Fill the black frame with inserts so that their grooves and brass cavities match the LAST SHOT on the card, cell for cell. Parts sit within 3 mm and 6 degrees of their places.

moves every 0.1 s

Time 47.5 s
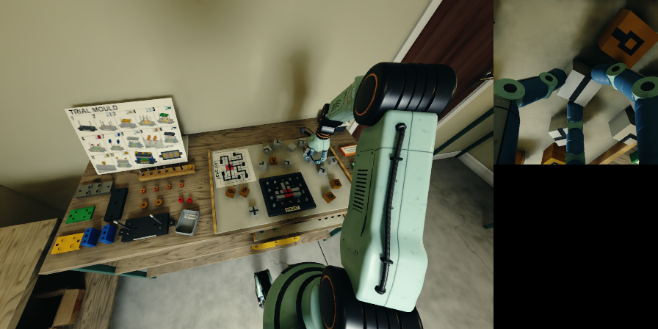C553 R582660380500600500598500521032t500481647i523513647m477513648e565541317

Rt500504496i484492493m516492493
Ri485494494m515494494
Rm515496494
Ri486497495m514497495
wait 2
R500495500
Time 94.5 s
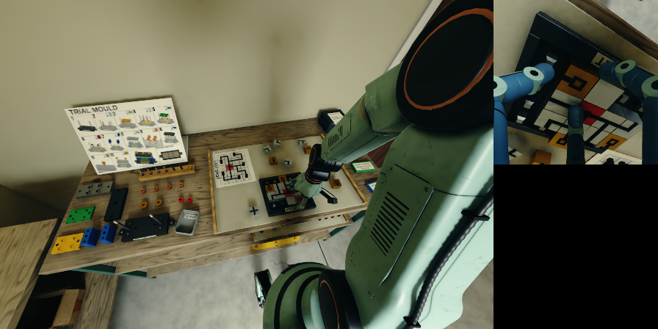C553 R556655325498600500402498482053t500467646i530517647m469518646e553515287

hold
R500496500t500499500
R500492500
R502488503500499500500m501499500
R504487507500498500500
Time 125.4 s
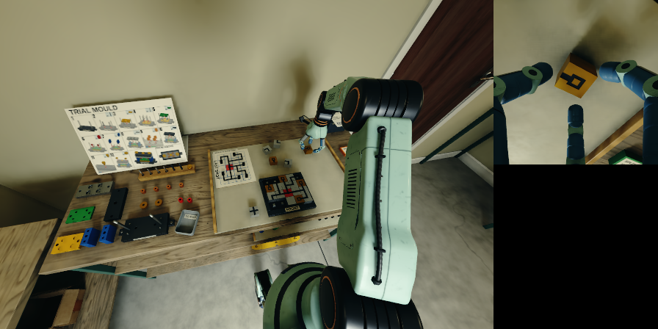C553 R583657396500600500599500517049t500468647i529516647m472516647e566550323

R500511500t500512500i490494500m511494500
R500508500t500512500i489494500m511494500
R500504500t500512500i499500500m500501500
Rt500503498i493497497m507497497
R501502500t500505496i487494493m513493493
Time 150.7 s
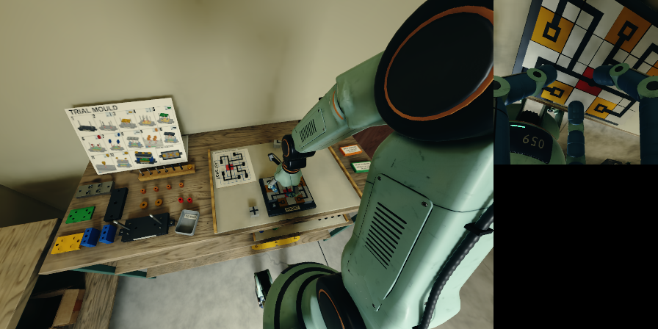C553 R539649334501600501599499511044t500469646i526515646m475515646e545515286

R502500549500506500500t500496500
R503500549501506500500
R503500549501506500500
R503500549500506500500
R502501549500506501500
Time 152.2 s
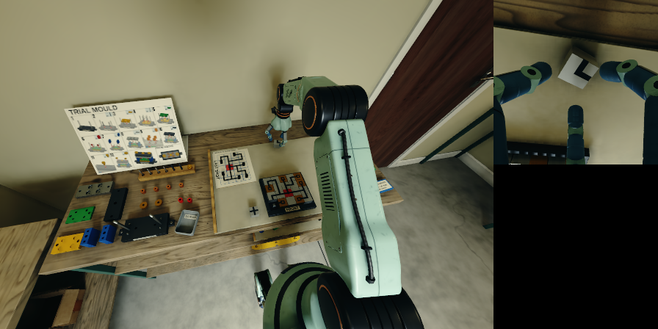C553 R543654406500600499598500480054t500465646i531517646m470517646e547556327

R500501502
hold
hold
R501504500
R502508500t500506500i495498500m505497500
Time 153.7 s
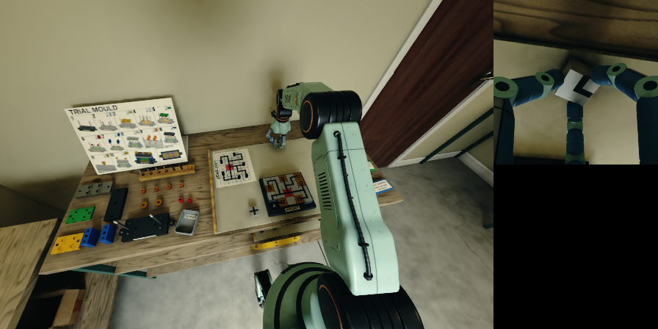C553 R544660407500600500598500480032t500479645i523512646m478512646e547559329

Ri487496495
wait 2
R500495500
R500489500i487497495m513497495
R500481499
R499477496
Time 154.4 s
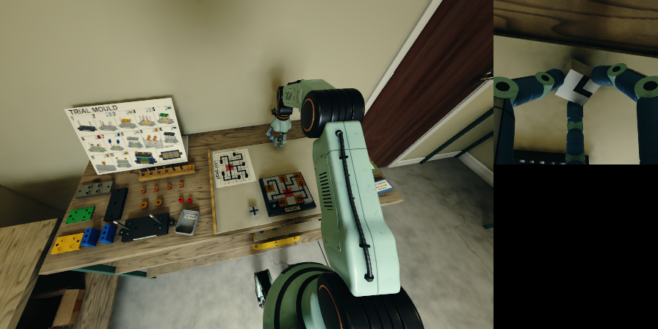C553 R544656407500600500598500480032t500479645i523512646m478512646e547557328

R498477485500498500500
R496479474500496500500t500504499i487497496
R494485461500495500500
R493492453499494500500i487498496
R492497449499494500500i486497495
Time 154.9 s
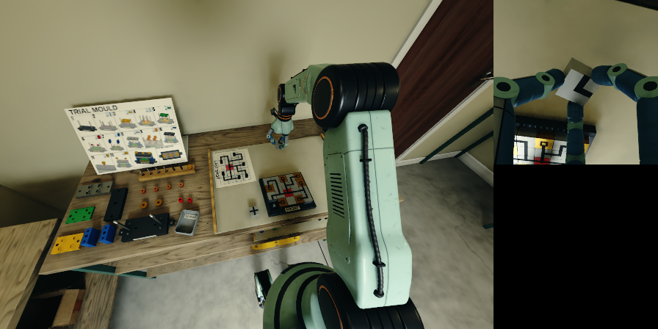C553 R541647390500600500599500487032t500479646i523513646m478512646e546539316

R492499449499494500500t500503498m513497495
R492500448499494500500
R492500448499493500500
R492499448499493500500t500503499
R492499449499494500500
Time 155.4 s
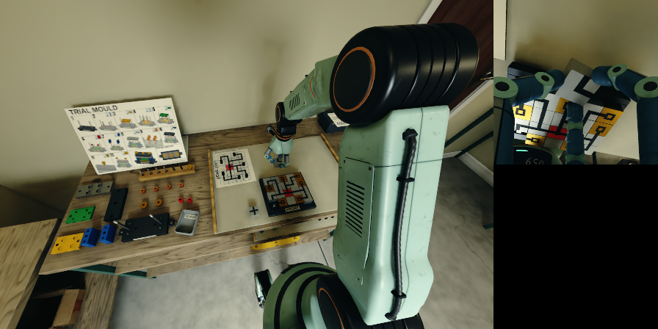C553 R536647362500600500600500499032t500479645i523513646m478512646e544524300

R492500448499494500500m513498495
R492500448499494500500t500502499
R492501449499494500500
R492502449499494500500i486497495
R492504452499494500500
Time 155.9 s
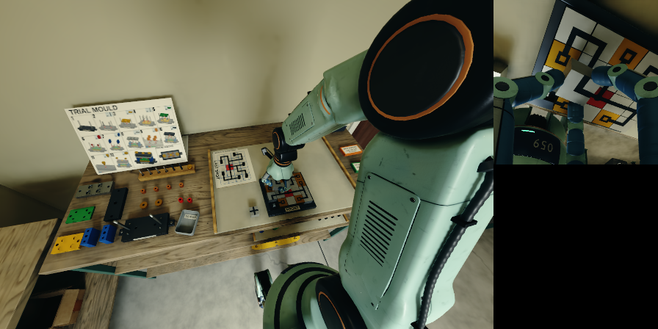C553 R532647337500600500600500510032t500479645i523513646m478513646e543514285

R493505457499494500500
R496505469499496500500m514498495
R498504481500498501500t500502500i486498495
R498502492500499501500
hold
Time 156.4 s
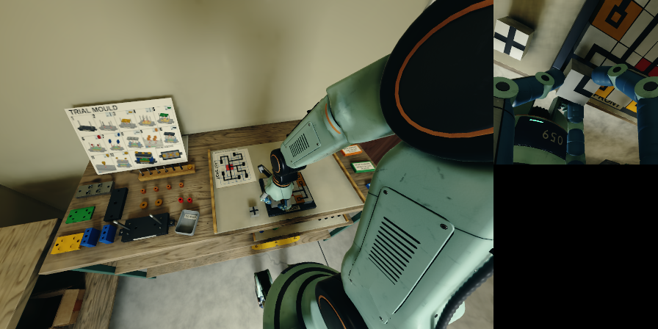C553 R529650319500600500598500517032t500479646i523513646m478513646e543512279

R500500500499500500500
hold
R500501500
R500505501
R501509501501499500500
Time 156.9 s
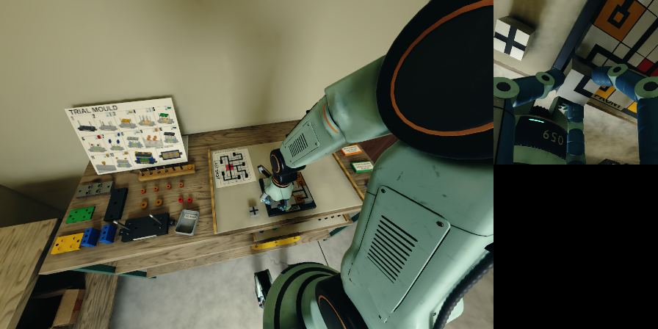C553 R529651319500600500598500517032t500479646i523513646m478513646e542512280

R501510501
R501510501t500501500i490498497m510498497
R501507501i496499499m504499499
R500503501t500499500i501501500m499501500
R500501500t500497500i503502500m497502500
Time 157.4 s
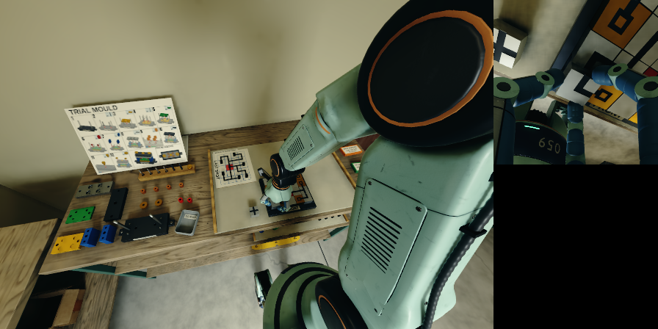C553 R529655320500600500598500518034t500478646i524514647m477513646e541514284

Rt500495500i504503500m496503500
Rt500488500i509505500m492505500
Ri510506500m495503500
Ri509505500
Ri506503500
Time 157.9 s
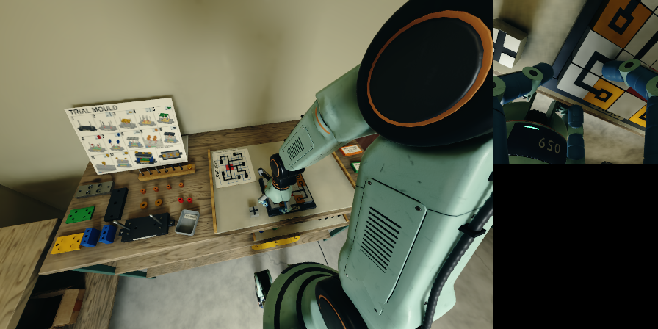C553 R529655320500600500598500518055t500466646i533520646m470517647e541514284

hold
R500497500i499499500
R500493501t500493500i503502500m494504500
R503487503t500481500i513507500m484509500
R506481506t500470500i523513500m474515500
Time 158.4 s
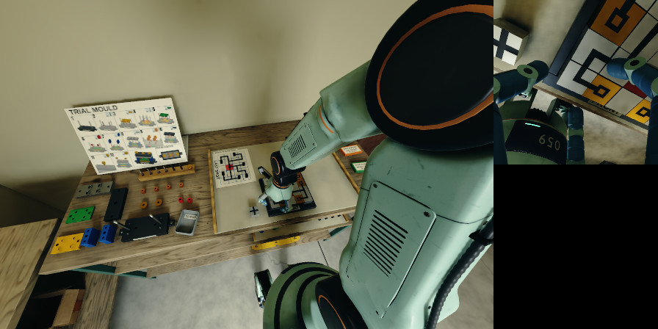C553 R530652320500600500598500518069t500458646i539522647m464521647e542513281

R512475512t500464500i530517500m469518500
R518472517t500471500i524514499m473516499
R523471522i514509499
R526471525t500493499
R528471528t500498500m498501500
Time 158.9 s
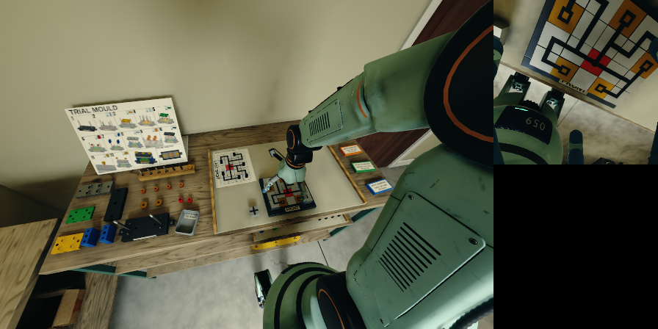C553 R540637330499600500598500518142t500419647i571541646m429541646e548509273

R529471530
R528471529
R527471527
R525473524
R521477520
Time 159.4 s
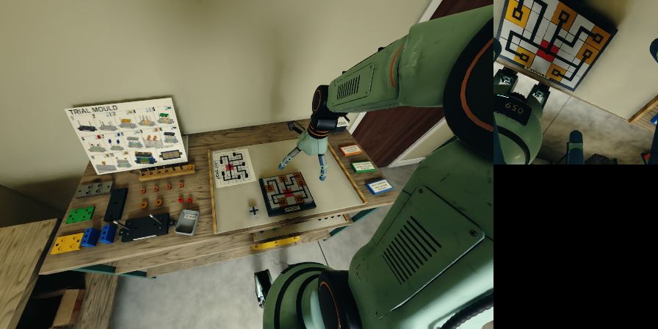C553 R555621345500600500598500518142t500418647i571541646m429541647e551509273

R515484515
R510491510
R505496505
hold
R500500500
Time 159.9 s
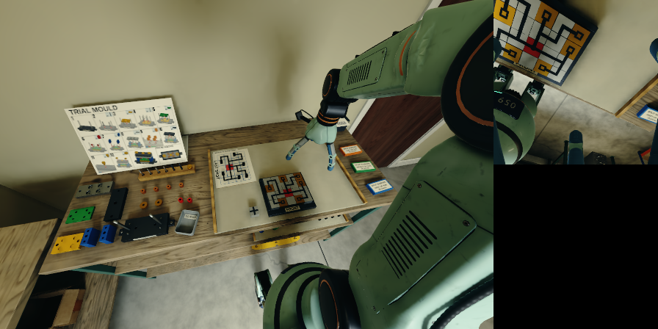C553 R560616349500600500598500518142t500418647i571541646m429541647e552510275

hold
hold
hold
hold
hold
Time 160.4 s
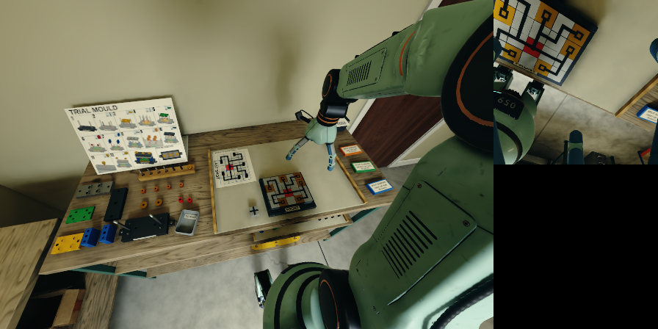C553 R560616349500600500598500518142t500418647i571541646m429541647e552510275

hold
hold
hold
hold
hold
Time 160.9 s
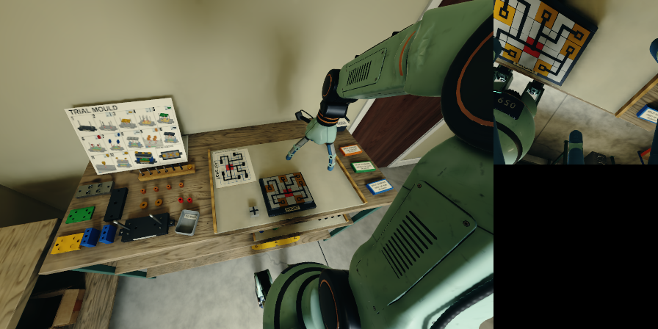C553 R560616349500600500598500518142t500418647i571541646m429541647e552510275

done
